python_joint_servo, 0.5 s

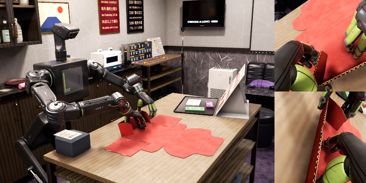R joints 70 26 -75 87 85 -58 -24, 496 7 15, 3 2 -100, 20 98 3, 96, tips 15 -9 124, 21 103 125, 4 105 125, -12 103 122, -28 101 104. L joints 47 41 -45 117 40 -85 55, 490 148 50, 0 -16 -99, -100 2 0, 51, tips 15 -15 124, 21 -81 125, 4 -81 125, -12 -82 122, -27 -83 109. Torso joints 348. Base. Camera 1269 -1194 592, -51 82 -25, 85 52 -3
right.servo_j([1.219, 0.453, -1.314, 1.526, 1.489, -1.018, -0.420])
right.gripper.move(0.096)
right.move_thumb(0.015, -0.009, 0.124)
right.move_index(0.021, 0.103, 0.125)
right.move_middle(0.004, 0.105, 0.125)
right.move_ring(-0.012, 0.103, 0.122)
right.move_little(-0.028, 0.101, 0.104)
left.servo_j([0.820, 0.723, -0.794, 2.049, 0.704, -1.492, 0.968])
left.gripper.move(0.051)
left.move_thumb(0.015, -0.015, 0.124)
left.move_index(0.021, -0.081, 0.125)
left.move_middle(0.004, -0.081, 0.125)
left.move_ring(-0.012, -0.082, 0.122)
left.move_little(-0.027, -0.083, 0.109)
torso.move(0.348)
base.move(0.000, 0.000, 0.000)

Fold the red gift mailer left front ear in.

right.servo_j([1.200, 0.437, -1.336, 1.495, 1.486, -1.023, -0.437])
right.gripper.move(0.082)
right.move_thumb(0.015, 0.001, 0.127)
right.move_index(0.021, 0.099, 0.127)
right.move_middle(0.004, 0.101, 0.126)
right.move_ring(-0.012, 0.102, 0.121)
left.servo_j([0.828, 0.695, -0.807, 2.060, 0.688, -1.519, 0.990])
left.gripper.move(0.000)
left.move_thumb(0.018, -0.049, 0.116)
left.move_index(0.021, -0.057, 0.122)
left.move_middle(0.004, -0.067, 0.123)
left.move_ring(-0.012, -0.069, 0.122)
left.move_little(-0.027, -0.071, 0.109)
